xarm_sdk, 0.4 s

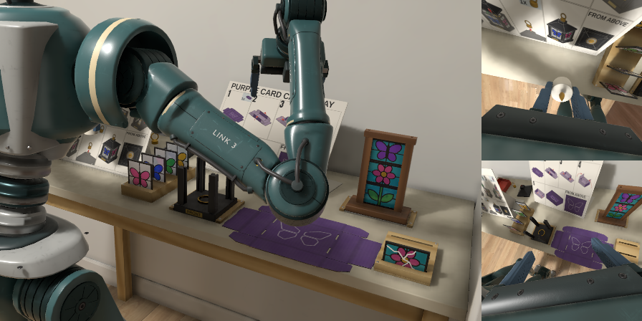R 318 -373 1166, 56 31 -77, 48 -88 -1, 110. L 403 238 971, 0 0 -100, 1 -100 0, 36. Base. Camera -538 -705 1352, 84 41 -35, 46 -89 5
right.set_servo_cartesian([317.9, -372.8, 1166.4, -179.5, -39.7, 28.6])
right.set_gripper_position(850)
left.set_servo_cartesian([402.5, 238.4, 970.7, -179.8, 0.2, 0.4])
left.set_gripper_position(277)
base.move(0.0, 0.0, 0.0)

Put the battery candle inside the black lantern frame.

right.set_servo_cartesian([318.0, -373.0, 1166.1, -179.4, -39.7, 28.6])
left.set_servo_cartesian([411.9, 142.3, 983.9, -179.8, 0.0, 0.4])
left.set_gripper_position(0)
base.move(-0.1, 0.0, 0.0)
